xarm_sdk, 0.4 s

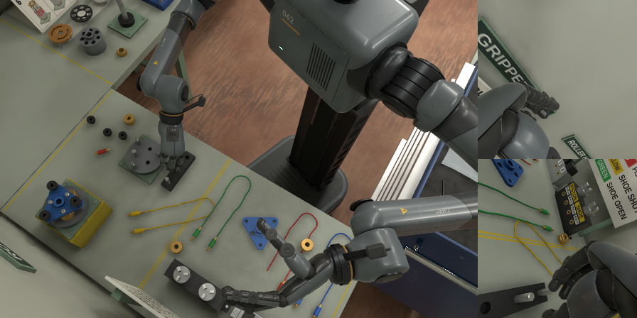R 470 -140 960, 28 -16 -95, 48 88 0, 23, tips 16 27 123, 25 66 124, 6 67 125, -13 40 66. L 530 283 1391, 42 -90 14, -90 -38 20, 96, tips 17 13 122, 29 -106 123, 6 -107 125, -18 -107 121. Camera 598 357 2023, -24 -32 -92, -78 62 -1
right.set_servo_cartesian([470.4, -140.3, 960.2, -179.7, 18.7, 151.3])
right.set_gripper_position(202)
right.move_thumb(16.5, 27.2, 123.5)
right.move_index(25.3, 66.2, 124.3)
right.move_middle(5.6, 66.8, 124.6)
right.move_ring(-13.1, 40.1, 66.3)
left.set_servo_cartesian([530.3, 282.7, 1391.4, 55.5, -75.7, 58.4])
left.set_gripper_position(850)
left.move_thumb(16.8, 12.6, 122.0)
left.move_index(29.1, -106.0, 123.5)
left.move_middle(5.6, -106.9, 124.6)
left.move_ring(-18.0, -107.0, 121.0)

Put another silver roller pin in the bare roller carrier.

right.set_servo_cartesian([464.6, -132.1, 944.4, -180.0, 18.8, 150.4])
right.move_thumb(16.6, 27.1, 123.5)
right.move_index(25.1, 66.2, 124.3)
right.move_middle(5.6, 66.9, 124.6)
right.move_ring(-13.3, 40.4, 65.9)
left.set_servo_cartesian([530.3, 282.5, 1391.5, 55.5, -75.7, 58.5])
